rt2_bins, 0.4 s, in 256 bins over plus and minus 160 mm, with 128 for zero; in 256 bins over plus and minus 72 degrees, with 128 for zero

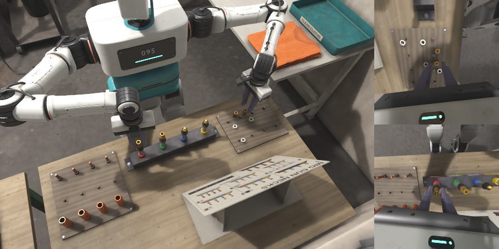R 369 -122 129, 0 0 -100, 15 99 0, 27. L 321 363 61, 0 0 -100, -99 -16 0, 33. Base. Camera 831 -149 991, -47 22 -85, 37 93 3

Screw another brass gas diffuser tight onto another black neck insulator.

0 128 128 128 128 128 127 254 128 128 128 128 128 128 189 128 128 128
